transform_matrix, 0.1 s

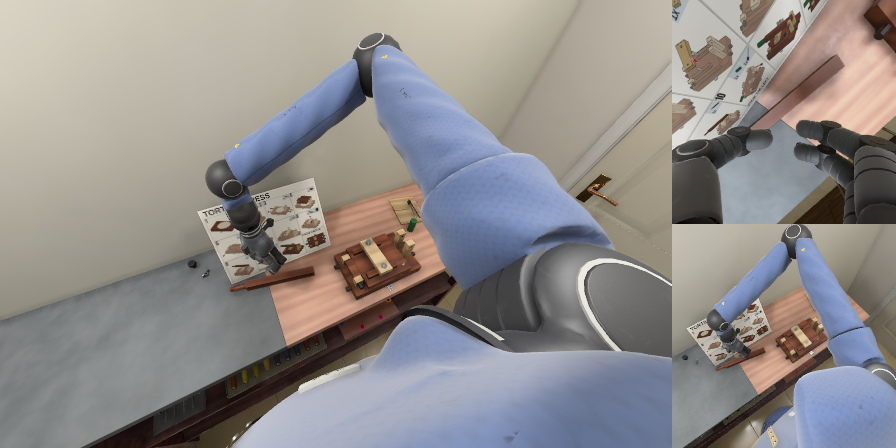R 599 -34 1025, -1 -1 -100, -86 -51 1, 25, tips 0 -25 158, 15 23 160, -15 23 160. Base. Head -30 49. Camera 127 -40 1703, 57 -33 -75, -50 -87 0
matrix: 0.513 -0.858 -0.012 0.599 -0.858 -0.513 -0.008 -0.034 0.001 0.014 -1.000 1.025; gripper: 0.025; thumb: 0.000 -0.025 0.158; index: 0.015 0.023 0.160; middle: -0.015 0.023 0.160
base: 0.000 0.000 0.000
head: -0.520 0.850

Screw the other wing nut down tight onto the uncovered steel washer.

matrix: 0.513 -0.858 -0.012 0.598 -0.858 -0.513 -0.007 -0.035 0.000 0.014 -1.000 1.025; thumb: 0.000 -0.025 0.159
base: 0.008 0.039 -0.002
